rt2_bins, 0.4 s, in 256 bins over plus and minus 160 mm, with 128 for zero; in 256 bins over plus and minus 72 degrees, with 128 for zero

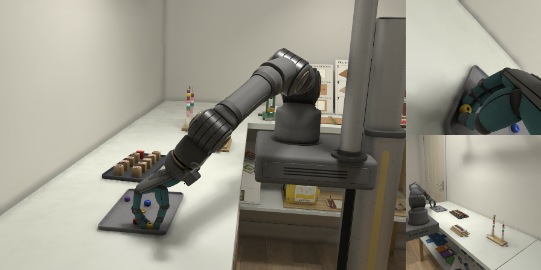R 368 514 818, 0 0 -100, 99 -13 0, 9, tips 12 29 104, 20 52 105, 6 50 105. Base. Camera 182 1262 1174, 12 -97 -23, -99 -13 3

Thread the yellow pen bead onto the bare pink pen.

0 132 121 164 128 128 128 255 128 128 128 128 128 128 128 128 128 128 128 128
